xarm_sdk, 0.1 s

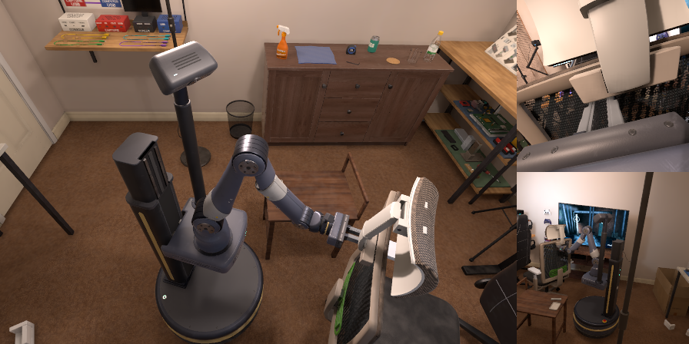R 617 27 955, 99 -14 5, -14 -99 0, 15. Base. Camera 369 -525 1783, -16 65 -74, 96 27 4
arm.set_servo_cartesian([616.8, 27.2, 955.2, 0.5, -87.0, 171.5])
arm.set_gripper_position(117)
base.move(0.0, 0.0, 0.0)

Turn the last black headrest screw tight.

arm.set_servo_cartesian([624.1, 31.4, 955.4, -0.1, -87.0, 172.0])
base.move(0.0, 0.1, 0.0)
